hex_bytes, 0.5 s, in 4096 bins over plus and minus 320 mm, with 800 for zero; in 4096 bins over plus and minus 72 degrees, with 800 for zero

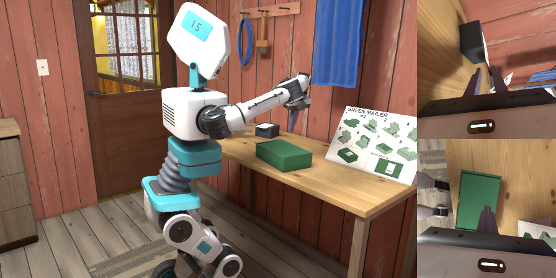R 409 419 1547, -10 97 24, 92 0 39, 0. L 261 524 1957, 99 7 -9, 6 -100 -7, 30. Base. Camera 1357, 0 29 96, 100 1 0

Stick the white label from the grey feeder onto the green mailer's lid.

800800800800800800FFC82E7F98227C682D7B5C39800800800
